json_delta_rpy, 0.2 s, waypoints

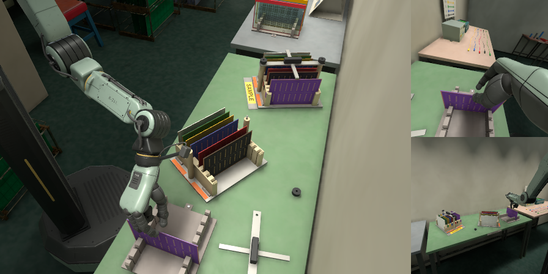R 151 -668 172, 11 -36 -93, -93 -38 4, 3, tips 20 40 149, 22 72 150, 8 52 89, -13 48 79. Base. Camera 64 -1045 901, 36 58 -73, 85 -53 -1

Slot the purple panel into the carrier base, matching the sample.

{"arm": {"position": {"x": 0.6, "y": -0.4, "z": -3.6}, "thumb": {"thumb_x": 0.1, "thumb_y": -0.2, "thumb_z": 0.0}, "index": {"index_x": 0.0, "index_y": -0.1, "index_z": 0.0}, "middle": {"middle_x": 0.0, "middle_y": -0.3, "middle_z": -0.5}, "ring": {"ring_x": -0.1, "ring_y": -0.1, "ring_z": -0.1}}}
